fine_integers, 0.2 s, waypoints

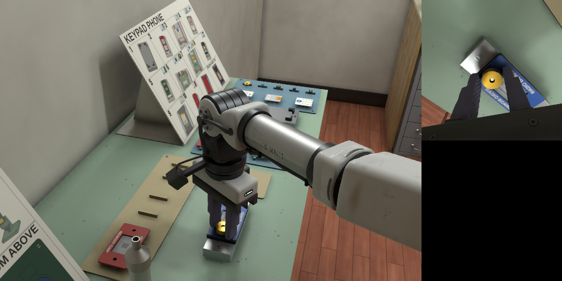R 714 108 47, -1 0 -100, 85 -52 -1, 30. Base. Camera 570 638 563, 26 -81 -53, -95 -30 1
71406,10833,4702,-27337,-15323,57,3018,0,0,0

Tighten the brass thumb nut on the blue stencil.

71367,10790,4671,-22637,-21670,-60,3018,11,-1,0
